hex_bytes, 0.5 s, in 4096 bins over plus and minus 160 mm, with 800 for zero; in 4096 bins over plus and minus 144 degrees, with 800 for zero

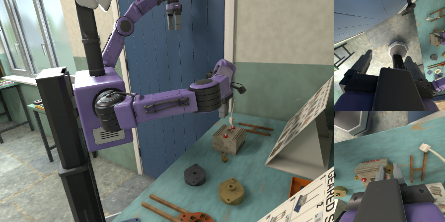R 232 425 961, 0 100 0, 59 0 80, 24. L 39 40 1317, 0 100 0, 34 0 -94, 94. Base. Camera 543, -3 37 93, 100 8 0

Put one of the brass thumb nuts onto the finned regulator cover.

6236C280B7FF7FE4A1FFF800800800800800800000800800800
